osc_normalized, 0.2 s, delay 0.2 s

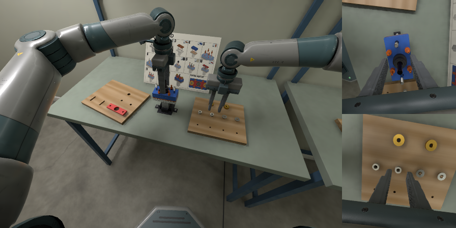R 588 -191 924, 0 0 -100, -23 -97 0, 34. L 646 48 999, 0 0 -100, 97 -23 0, 52. Base. Head 2 49. Camera 135 2 1401, 65 2 -76, 3 -100 0

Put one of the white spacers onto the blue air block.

[0.000, -0.003, 0.000, 0.004, 0.001, 0.000, 0.47, -0.038, 0.249, 0.020, 0.002, -0.002, -0.058, 0.19, 0.000, 0.000, 0.000, 0.000, 0.000]
